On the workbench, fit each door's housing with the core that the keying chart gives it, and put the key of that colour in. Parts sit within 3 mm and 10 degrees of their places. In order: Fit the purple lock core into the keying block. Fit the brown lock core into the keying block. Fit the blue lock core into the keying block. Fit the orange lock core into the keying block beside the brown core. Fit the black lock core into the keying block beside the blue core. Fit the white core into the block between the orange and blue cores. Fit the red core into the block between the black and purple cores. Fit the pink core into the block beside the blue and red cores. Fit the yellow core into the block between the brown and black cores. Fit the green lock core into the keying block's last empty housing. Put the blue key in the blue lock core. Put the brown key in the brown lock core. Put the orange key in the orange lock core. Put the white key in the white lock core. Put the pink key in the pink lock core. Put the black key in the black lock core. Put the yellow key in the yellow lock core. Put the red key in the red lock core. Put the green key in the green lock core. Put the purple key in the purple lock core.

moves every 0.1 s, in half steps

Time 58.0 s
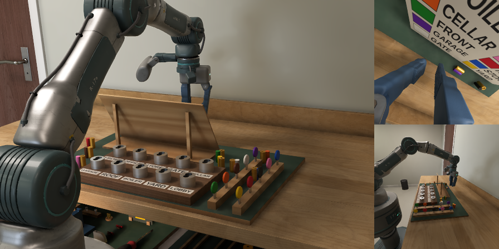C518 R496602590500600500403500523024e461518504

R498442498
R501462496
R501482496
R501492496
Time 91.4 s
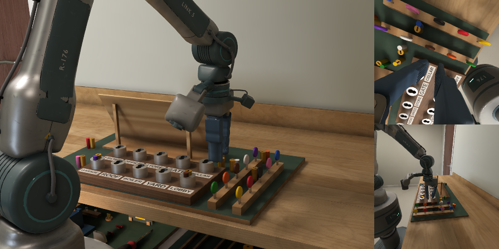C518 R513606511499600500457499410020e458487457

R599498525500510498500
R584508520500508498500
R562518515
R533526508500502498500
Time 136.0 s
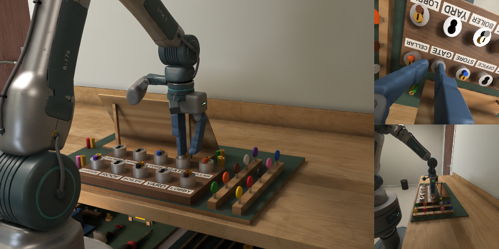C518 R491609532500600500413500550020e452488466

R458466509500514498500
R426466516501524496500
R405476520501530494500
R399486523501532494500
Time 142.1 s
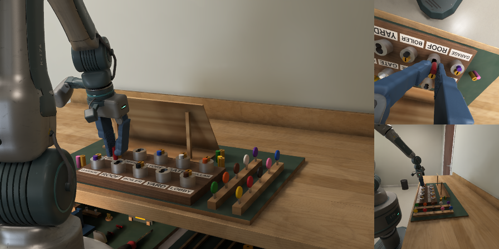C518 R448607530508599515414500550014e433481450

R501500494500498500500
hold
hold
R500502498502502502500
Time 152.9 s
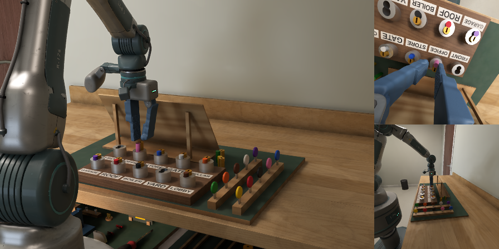C518 R462604549499600500414499551020e442489472

R507512495
R501520496
R498522498
R498518498
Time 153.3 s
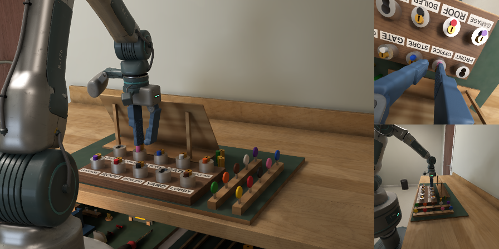C518 R463608549500600500414500551020e442489473

R498514498
R501508496
hold
hold
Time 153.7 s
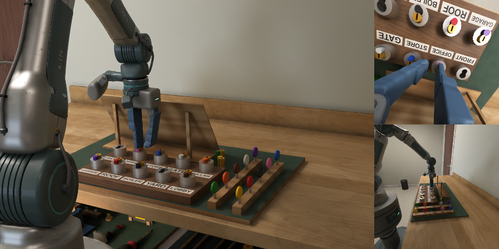C518 R463609549500600500414500551020e443490474

R503494494500500500515
R508484487500502500500
R526478468500508500500
R546478447500516498500
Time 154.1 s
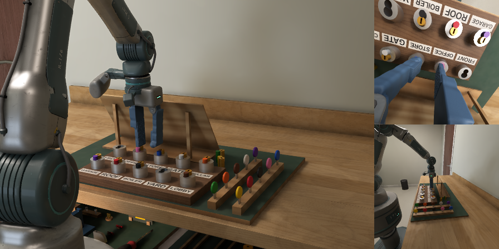C518 R465607546499600500415500553035e443489471

R562484431500522498500
R568492424500524500500
R575496430498526500500
R583498443498528500500
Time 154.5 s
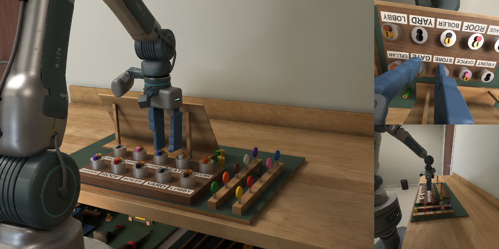C518 R479605532499600500426499567035e446485462

R590498475498528500500
R594498508498528498500
R591500536498526498500
R587502551500524498500
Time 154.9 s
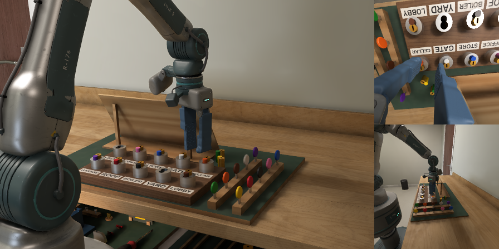C518 R499605532499600500441500580035e455489466

R580506554500522498500
R569510546500520498500
R547516532500514498500
R526516517500508498500
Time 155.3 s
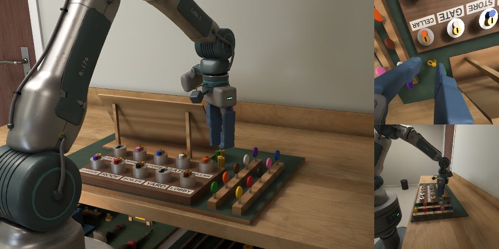C518 R513608542499600499453500588035e464496476

R509510506
hold
hold
hold
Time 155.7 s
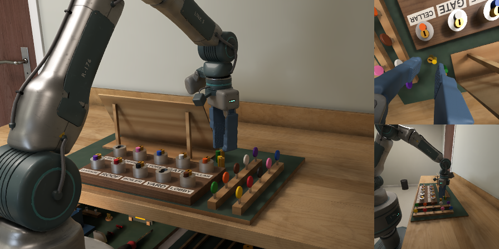C518 R514610543500600499454501589035e465498477

R498510498
R499524496
R499532496
R499530496
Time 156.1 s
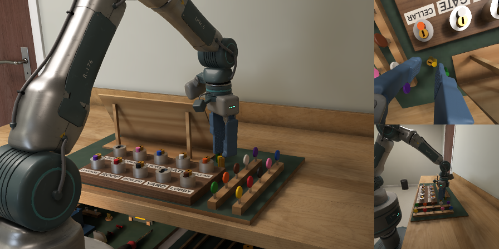C518 R514614543500600499454501589035e467499478

R499526496
R499520496
R501510496
R500502498
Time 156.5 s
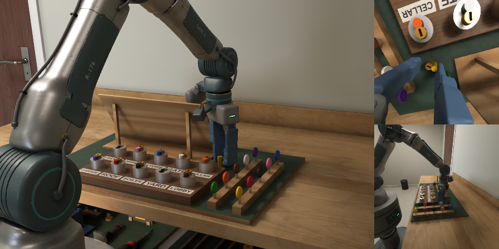C518 R514619542500600499454501589035e468500480

hold
R498496498502500500465
hold
hold
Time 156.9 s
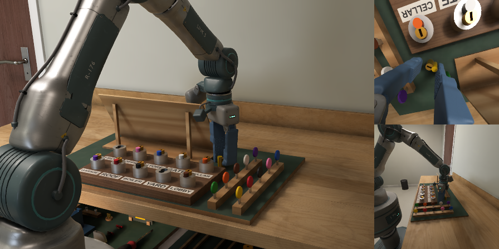C518 R514619542500600500454500589025e468500480

hold
hold
hold
R498478498500498500500
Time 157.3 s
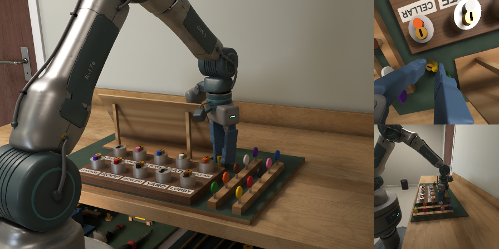C518 R514619542500600500454500589024e468500480

R496460497500494500500
R493448493500482500500
R490450490500472500500
R488458488500466500500
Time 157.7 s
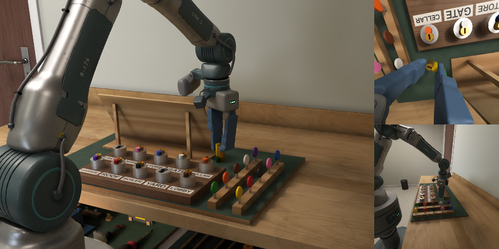C518 R513609541500600500441500581024e465497476

R486470487500464500500
R486478487500462500500
R486482487498462502500
R486486485498462502500
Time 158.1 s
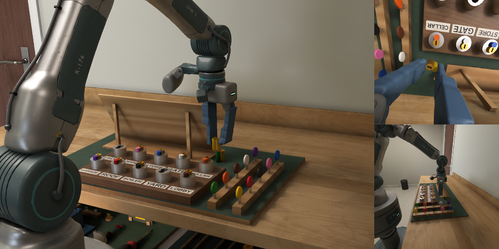C518 R510605539500600499421500561024e462494472

R486490487500462500500
R486492487500462500500
R486492487500464500500
R486494487500464502500
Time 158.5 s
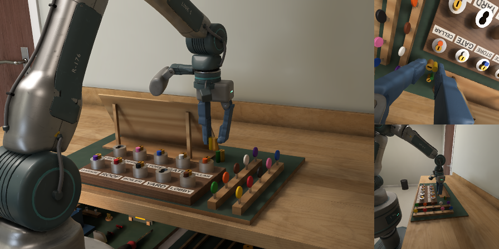C518 R507604537500600500407500537024e460492470

R486494487500462500500
R486494485500462500500
R486496485500462500500
R488498488500464500500
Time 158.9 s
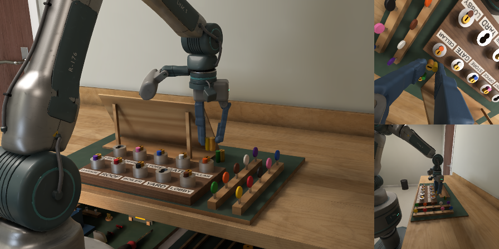C518 R504603534500600500400500509024e458490468

R486498487500464500500
R486496487500462500500
R486496487500462500500
R486498487500462502500
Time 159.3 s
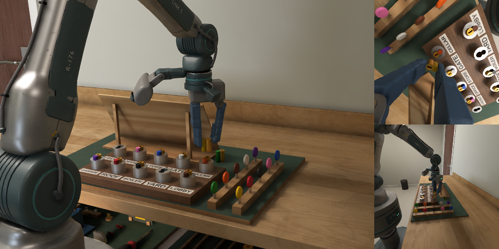C518 R502603532500600500402500481024e456489466

R486498487500462500500
R486496485500464500500
R484496485500464500500
R482496485500462500500
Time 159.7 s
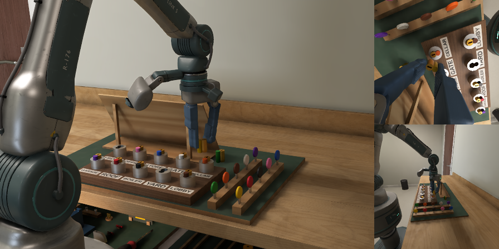C518 R499603530499600500411499455024e454488464

R481498483498462500500
R479498480500462500500
R477496480500462500500
R472496475500462500500
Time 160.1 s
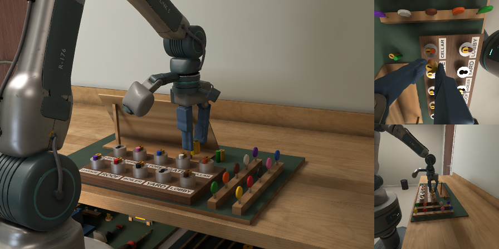C518 R494603526500600500427500431024e451486461

R466496472500464500500
R457498464500464502500
R448498457500462502500
R442500450500464500500
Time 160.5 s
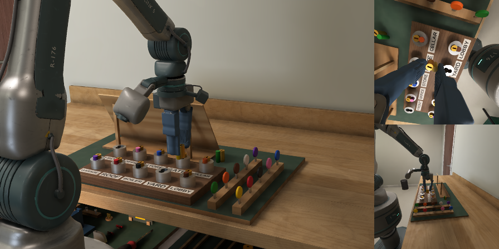C518 R485604518499600500449499414024e446483454

R440504449500468500500
R454510460500478500500
R474514475498486502500
R488510490
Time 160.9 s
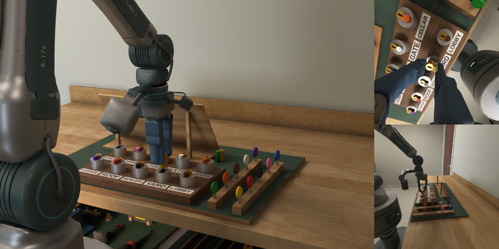C518 R476606511499600499463499407024e441481448

hold
hold
hold
R500506498500500498500
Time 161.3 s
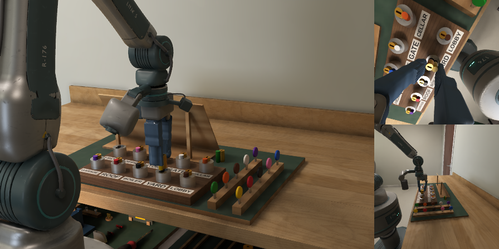C518 R476607511499600499463499407024e441481448

R501516496
R501520496
R500518498
R498512498
